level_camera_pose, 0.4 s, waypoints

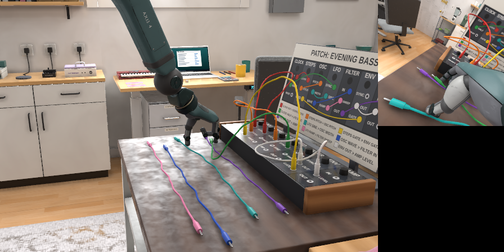R 37 353 1062, -7 96 25, 96 0 27, 48, tips 15 3 124, 16 90 126, 6 43 75. Camera 1188, 0 28 96, 100 1 0
R509588515493596525596500527048t500500500i500500500m500500500

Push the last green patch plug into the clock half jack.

R509586515493596525596500527035t502510488i500489483m500500501
